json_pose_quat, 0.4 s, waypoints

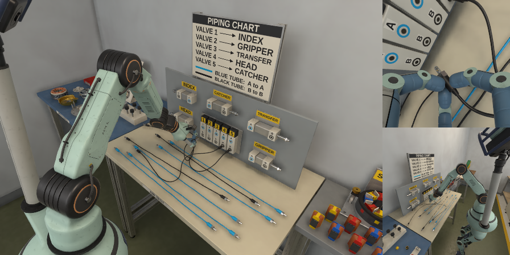R 588 101 83, 65 -21 -73, -75 0 -67, 8, tips 0 -11 131, 14 6 133, -11 4 133. Base. Camera -125 -561 799, 61 58 -55, 69 -72 0
{"arm": {"position": [0.588, 0.101, 0.083], "rotation": [0.182, -0.630, 0.684, -0.319], "gripper": 0.008, "thumb": [0.000, -0.011, 0.131], "index": [0.014, 0.006, 0.133], "middle": [-0.011, 0.004, 0.133]}, "base": [0.000, 0.000, 0.000]}

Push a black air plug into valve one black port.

{"arm": {"position": [0.625, 0.114, 0.070], "rotation": [0.198, -0.676, 0.639, -0.309], "gripper": 0.000, "index": [0.006, 0.004, 0.129], "middle": [-0.004, 0.002, 0.129]}}
